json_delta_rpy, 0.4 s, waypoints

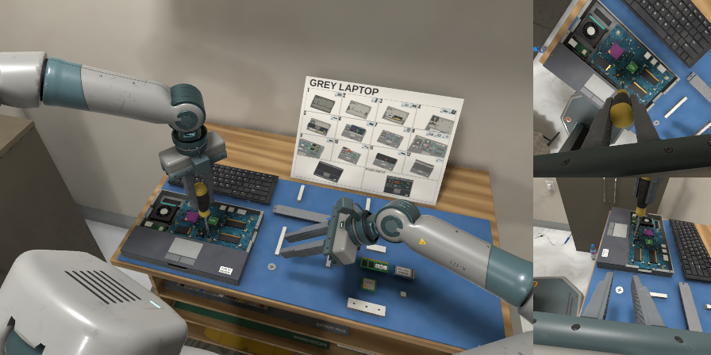R 467 -183 940, 15 78 -61, 98 -19 -1, 32. L 537 23 996, 0 0 -100, 62 -78 0, 29. Base. Camera -56 -180 1696, 69 6 -72, 8 -100 0

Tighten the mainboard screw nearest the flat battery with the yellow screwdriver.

{"right": {"position": {"x": -0.2, "y": 0.1, "z": 0.0}, "rotation": {"roll": 0.0, "pitch": -0.1, "yaw": 0.0}}, "left": {"position": {"x": -0.1, "y": 0.0, "z": -2.7}, "rotation": {"roll": 0.1, "pitch": 0.0, "yaw": -11.3}, "grip": 0.15}, "base": {"forward": 0.0, "left": 0.2, "turn_left": 0.0}}
